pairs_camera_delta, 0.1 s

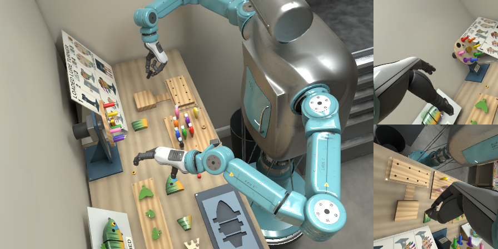R -142 -209 1469, -44 67 59, 84 55 0, 2, tips 15 34 124, 16 57 125, 7 44 64. L -90 128 1084, -44 48 76, 87 44 23, 96, tips 15 12 123, 21 -106 124, 4 -106 125. Base. Camera 1182, -8 -62 -78

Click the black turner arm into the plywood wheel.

R: position x=-11 y=+38 z=-55 rotation rx=-5.0 ry=-9.0 rz=+8.8 grip=-2 thumb thumb_x=+1 thumb_y=+13 thumb_z=-4 index index_x=+2 index_y=-13 index_z=-4 middle middle_x=+0 middle_y=+0 middle_z=-1 | L: position x=+0 y=+0 z=+0 | base forward=+0 left=+0 turn_left=+0.0
